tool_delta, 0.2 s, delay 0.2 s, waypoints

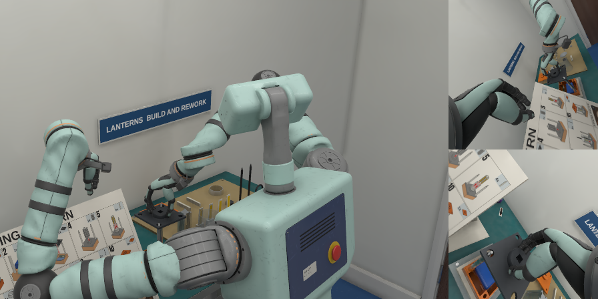R -127 790 1454, 0 100 -1, -89 0 45, 34, tips 14 16 105, 20 62 105, 6 63 105. L -264 633 1261, 1 99 17, -5 17 -98, 9, tips 13 -29 105, 18 -50 105, 4 -50 106. Base. Camera 957, 2 39 92, 100 -5 0

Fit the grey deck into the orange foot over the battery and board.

R500500516500499498485t503528492i499485497m500487496 L500500500500500499499i500500499m500500500 B500500500
